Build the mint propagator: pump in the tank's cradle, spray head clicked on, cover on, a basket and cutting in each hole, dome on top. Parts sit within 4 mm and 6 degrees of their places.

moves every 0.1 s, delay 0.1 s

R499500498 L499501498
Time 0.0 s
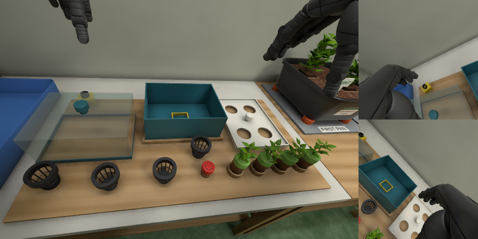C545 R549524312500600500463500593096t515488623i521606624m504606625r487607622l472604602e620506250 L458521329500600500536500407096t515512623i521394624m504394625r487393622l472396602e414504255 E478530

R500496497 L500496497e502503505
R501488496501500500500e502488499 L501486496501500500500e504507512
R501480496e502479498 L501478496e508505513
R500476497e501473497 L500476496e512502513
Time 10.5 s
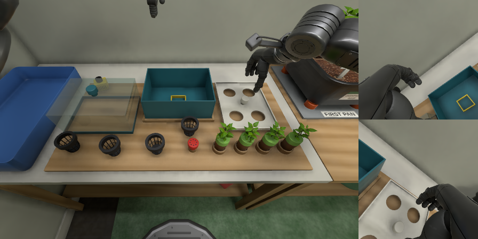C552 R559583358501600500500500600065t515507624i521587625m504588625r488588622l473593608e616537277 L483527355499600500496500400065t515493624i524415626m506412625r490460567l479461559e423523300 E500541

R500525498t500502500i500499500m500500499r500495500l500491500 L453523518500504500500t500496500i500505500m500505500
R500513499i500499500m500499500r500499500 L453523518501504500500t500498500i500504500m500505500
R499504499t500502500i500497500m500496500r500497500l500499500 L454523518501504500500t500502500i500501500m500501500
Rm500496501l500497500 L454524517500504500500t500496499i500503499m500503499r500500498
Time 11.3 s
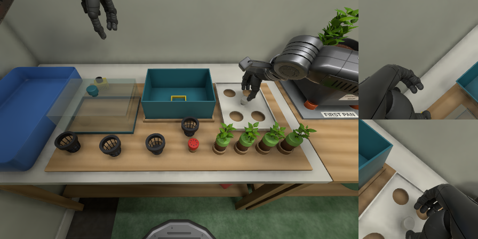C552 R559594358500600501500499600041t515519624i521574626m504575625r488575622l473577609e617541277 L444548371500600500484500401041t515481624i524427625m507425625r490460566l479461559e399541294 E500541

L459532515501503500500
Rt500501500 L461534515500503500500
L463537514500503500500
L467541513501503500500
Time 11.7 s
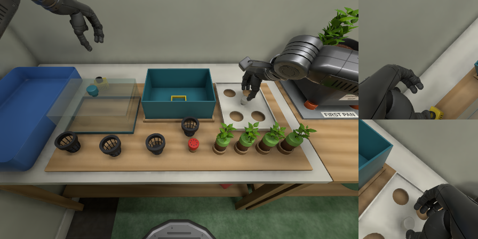C552 R559594358500600501500499600040t515519624i521574626m504574625r488575622l473577609e617541277 L427561379500600500478500402040t515481624i524426625m506425626r490460566l479461559e393548291 E500541

L472545511501502500500
L481545507
L490544503500501501500e496516496
Re499497501 L497535500e497511496
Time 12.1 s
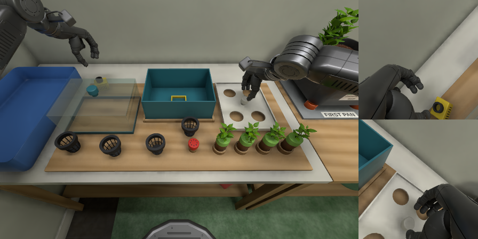C552 R559594358500600501500499600040t515519624i521574626m504574625r488575622l473577609e617541277 L415580384500600500475500403040t515481624i524426625m506425626r490460566l479461559e391557288 E500541

L499526499
L500513499
hold
hold
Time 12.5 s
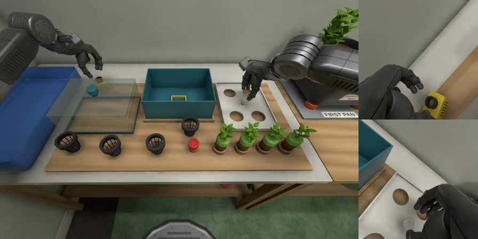C552 R559594357500600501500499600040t515519624i521574626m504574625r488575622l473577609e617541277 L414591384500600500474500403040t515481624i524426625m506425626r490460566l479461559e390561287 E500541

hold
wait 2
R501501499 L501500498
hold
hold
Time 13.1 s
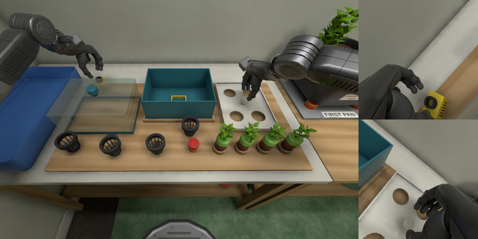C552 R559594357500600501500499600040t515519624i521574626m504574625r488575622l473577609e617541277 L414591384500600500475500403040t515481624i524426625m506425626r490460566l479461559e390561287 E500541

hold
L501509498
L502517498t500498500i500502500m500504499
L501519499t500496500i500504500m500506499
L501516499t500496500i500504500
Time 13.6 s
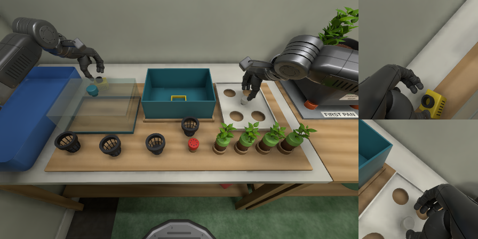C552 R560594358500600501500499600040t515519624i521574626m504574625r488575622l473577609e617541277 L414594384499600500475500403039t515480624i524426625m506426626r490460566l479461559e389563286 E500541

L501510499t500496500i500504500m500505500
L500504499t500496500i500504500m500504500
L500502499i500504500m500504500
Lt499496500i500504500m500504500
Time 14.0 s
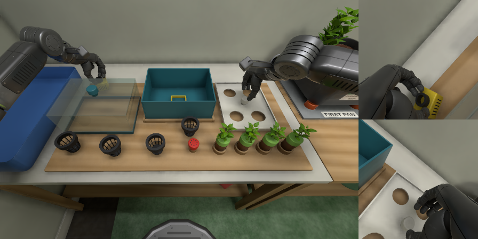C552 R560594357500600501500499600040t515519624i521574626m504574625r488575622l473577609e617541277 L414599384499600500475500403028t516475624i524431625m506433625r490460566l479461559e389565286 E500541

Lt500496500i500504500m500504500
Lt500496500i500504500m500504500
Lt500496500i500499500m500499500
L500499499t500497499i500501499m500501499
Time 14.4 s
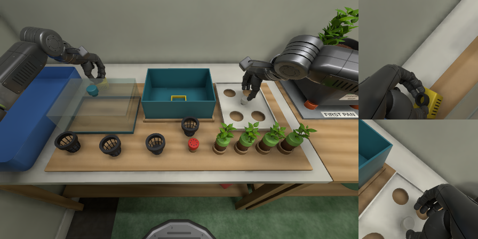C552 R560594358500600501500499600040t515519624i521574626m504574625r488575622l473577609e617541277 L414599384500600500475500403021t515472625i524435626m506437625r490460566l479461559e389565286 E500541

L500490499t501491497i499505498m500504498r500499498l500500499
L502478499t501485496i499509498m500509497r500500497l500500497
L510464496501501499500t501484495i498509498
L519456493501503499500t501487496i499508498m500506498r500500497l501500497
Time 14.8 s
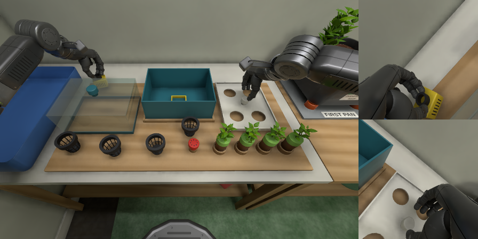C552 R560594357500600500500500600040t515519624i521574626m504574625r488575622l473577609e617541277 L415593383500600500475500403018t515470624i524435625m506438625r490460564l479461557e390563286 E500541

L530457491500504500500t502485495i499509497m500506497r500500497
L539464489500505500500l501499498e509482510
L545472487500505500500r500500497l500500498e510485510
L548478486500506500500i498508498l500500498e513489511
